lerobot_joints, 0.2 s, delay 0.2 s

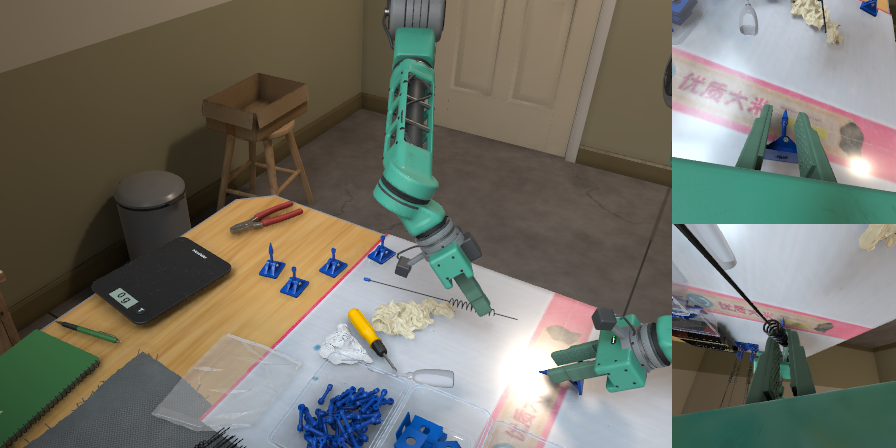R joints -20 -11 45 34 62 -72 87, 402 65 812, 0 63 -78, -91 -32 -26, 12. L joints 18 16 2 37 76 -94 81, 403 181 742, 2 -76 -65, -100 -3 0, 30. Torso joints 462. Base. Camera 1142 176 1462, -74 -38 -56, -46 89 0
{"right_j1.pos": -20.4, "right_j2.pos": -10.7, "right_j3.pos": 45.1, "right_j4.pos": 34.1, "right_j5.pos": 62.5, "right_j6.pos": -71.6, "right_j7.pos": 86.7, "right_grip.pos": 12, "left_j1.pos": 17.9, "left_j2.pos": 16.0, "left_j3.pos": 1.6, "left_j4.pos": 37.5, "left_j5.pos": 76.1, "left_j6.pos": -93.9, "left_j7.pos": 81.5, "left_grip.pos": 28, "t1.pos": 462.5, "forward.pos": 0.0, "left.pos": 0.0, "turn_left.pos": 0.0}

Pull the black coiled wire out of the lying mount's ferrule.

{"right_j1.pos": -19.6, "right_j2.pos": -17.3, "right_j3.pos": 48.0, "right_j4.pos": 41.6, "right_j5.pos": 58.0, "right_j6.pos": -73.6, "right_j7.pos": 73.8, "right_grip.pos": 0, "left_j1.pos": 17.9, "left_j2.pos": 14.0, "left_j3.pos": 2.9, "left_j4.pos": 39.6, "left_j5.pos": 76.1, "left_j6.pos": -95.0, "left_j7.pos": 83.1, "left_grip.pos": 29, "t1.pos": 462.3, "forward.pos": 0.0, "left.pos": 0.1, "turn_left.pos": 0.0}
